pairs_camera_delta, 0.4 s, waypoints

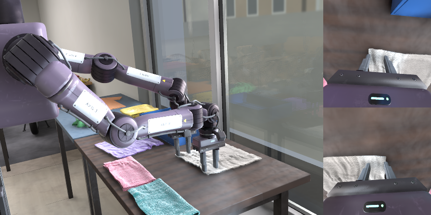R 178 217 1198, 8 97 25, -89 18 -42, 40. L 90 184 1358, 8 97 25, 89 -18 42, 40. Base. Camera 544, -8 -97 -25

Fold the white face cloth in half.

R: position x=-3 y=+9 z=+0 rotation rx=+0.3 ry=+0.1 rz=+0.0 grip=-10 | L: position x=-3 y=+9 z=+0 rotation rx=+0.1 ry=-0.1 rz=-0.2 grip=-10 | base forward=+0 left=-1 turn_left=+0.0
